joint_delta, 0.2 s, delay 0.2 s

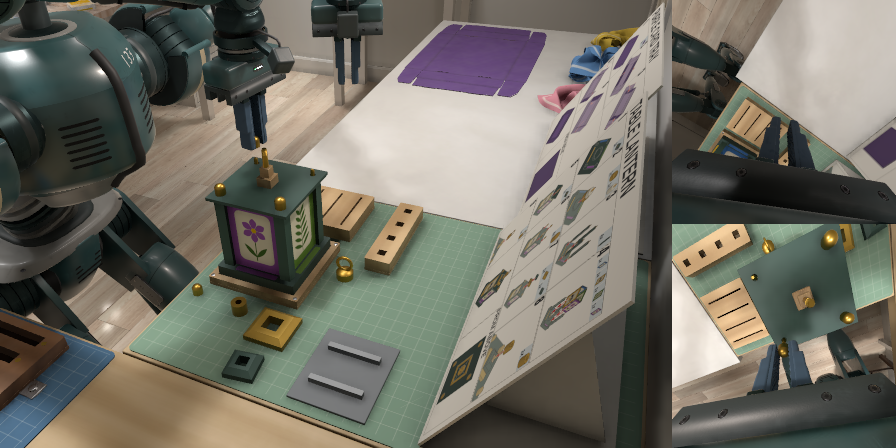R joints 142 4 -112 98 -39 73 86, 334 49 189, 0 0 -100, -19 -98 0, 14. L joints 135 61 -110 110 117 -101 -16, 381 283 202, 0 0 -100, 91 42 0, 11. Torso joints 256. Base. Camera 761 -589 563, -35 74 -57, 91 41 -3

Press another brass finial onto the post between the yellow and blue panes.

R490495491518488475510493
